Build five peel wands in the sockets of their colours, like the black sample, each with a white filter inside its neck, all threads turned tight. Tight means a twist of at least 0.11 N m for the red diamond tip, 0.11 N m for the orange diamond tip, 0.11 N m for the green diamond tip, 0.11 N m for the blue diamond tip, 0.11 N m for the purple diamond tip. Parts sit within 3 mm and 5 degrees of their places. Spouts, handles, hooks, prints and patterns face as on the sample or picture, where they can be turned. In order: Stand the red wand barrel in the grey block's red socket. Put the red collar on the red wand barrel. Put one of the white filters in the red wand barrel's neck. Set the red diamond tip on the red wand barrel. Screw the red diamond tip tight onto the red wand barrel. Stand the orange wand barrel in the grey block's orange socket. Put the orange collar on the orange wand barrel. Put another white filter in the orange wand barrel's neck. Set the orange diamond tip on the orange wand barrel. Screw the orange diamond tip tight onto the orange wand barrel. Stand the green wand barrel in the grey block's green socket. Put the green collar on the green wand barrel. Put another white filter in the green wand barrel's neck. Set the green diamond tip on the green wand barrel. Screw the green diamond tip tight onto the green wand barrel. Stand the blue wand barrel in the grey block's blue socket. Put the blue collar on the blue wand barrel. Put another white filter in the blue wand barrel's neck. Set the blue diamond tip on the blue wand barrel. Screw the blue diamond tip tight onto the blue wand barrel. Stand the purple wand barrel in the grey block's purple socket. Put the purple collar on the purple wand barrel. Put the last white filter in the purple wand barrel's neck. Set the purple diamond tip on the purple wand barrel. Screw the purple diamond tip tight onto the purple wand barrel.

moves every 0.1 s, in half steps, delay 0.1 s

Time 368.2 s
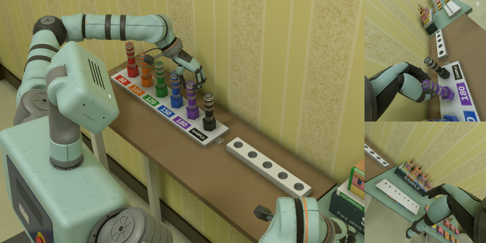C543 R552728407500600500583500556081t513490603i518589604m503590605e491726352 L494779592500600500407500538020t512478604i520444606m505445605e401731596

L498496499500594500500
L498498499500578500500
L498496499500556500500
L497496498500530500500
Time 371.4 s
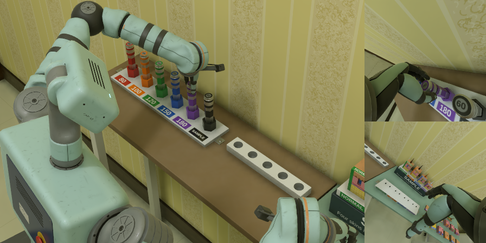C543 R552728407500600500583500556081t513490603i518589604m503590605e490726351 L495779591500600500523500403032t513483605i520438606m505439605e430715588

L496498499
hold
L497498500t500496500i500505500m500503500
L497498500498502499500t500494500i500507500m500505500
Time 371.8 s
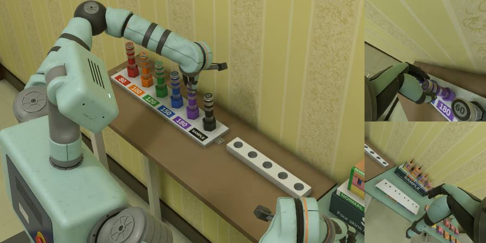C543 R552728407500600500583500556081t513490603i518589604m503590605e490726351 L495779591500600501527501404032t513483605i520438606m505439605e431715587

L497498500498506499500t500494500i500507500m500505500
L497498500500510500500t500495500i500507500m500505500
L497498500500514500500t500500499i499502500m500505500
L497498500500530500500t500498499i499503499m500501499
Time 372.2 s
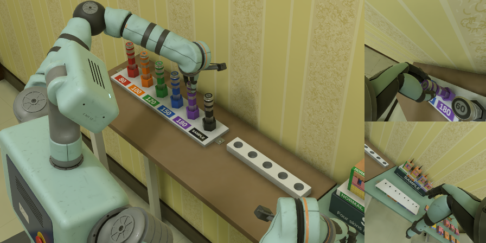C543 R552728407500600500583500556081t513490603i518589604m503590605e490726351 L495779591500600500523500403022t513479605i521444606m505444605e430715587

L497498500500550500500t500493498i499504498m500501499
L496498499498572499500t501488497i499506498m500502498
L497498500498588499500t501487497i499507498m500504498
L496498502500594497500
